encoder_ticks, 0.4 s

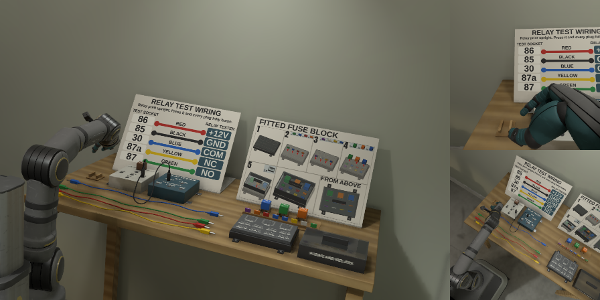R joints -19 -6 -15 97 28 39 23, 525 118 133, 22 68 -70, 95 -31 0, 14, tips 13 20 104, 13 59 105, 5 36 62. Torso joints 293. Base. Camera -913 -713 640, 93 26 -27, 30 -95 11
1834,1984,1877,3146,2366,2488,2313,14,13,20,104,13,59,105,5,36,62,293,0,0,2048

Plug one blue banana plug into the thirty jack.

1804,2057,1853,3251,2690,2479,1904,14,13,21,104,12,59,105,5,36,62,293,0,0,2048
